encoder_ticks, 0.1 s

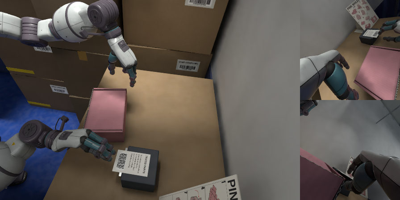R joints 41 19 -32 107 -65 -61 75, 788 -181 819, 77 -36 -53, 48 -22 85, 26, tips 21 35 153, 29 81 155, 6 82 155. L joints 82 25 -35 86 52 -88 -4, 849 126 894, -11 8 -99, -77 62 14, 56, tips 21 -5 153, 22 -110 155, 9 -54 93. Torso joints 399. Base. Camera 871 -480 1415, 11 67 -74, 99 -11 5
2516,2259,1679,3265,1309,1349,2902,26,21,35,153,29,81,155,6,82,155,2982,2337,1646,3029,2637,1048,1998,56,21,-5,153,22,-110,155,9,-54,93,399,0,0,2048

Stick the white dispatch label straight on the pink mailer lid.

2519,2261,1682,3265,1321,1355,2899,26,21,35,153,29,82,155,6,82,155,2982,2337,1646,3028,2637,1048,1998,56,21,-5,153,22,-109,155,9,-54,93,399,0,0,2048
